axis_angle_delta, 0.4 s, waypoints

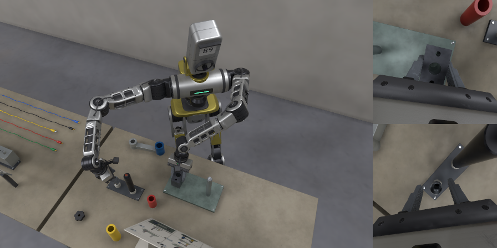R 387 -491 104, -12 31 -94, 93 37 0, 57. L 443 -182 91, 29 -19 -94, -54 -84 0, 47. Base. Camera 1097 -229 1367, -61 9 -79, 17 99 -2

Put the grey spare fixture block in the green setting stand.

right position: -0.1 0.0 0.1
left position: 0.0 0.2 0.0; rotation: 0.25 -0.28 0.93 0.6; gripper: 3.7
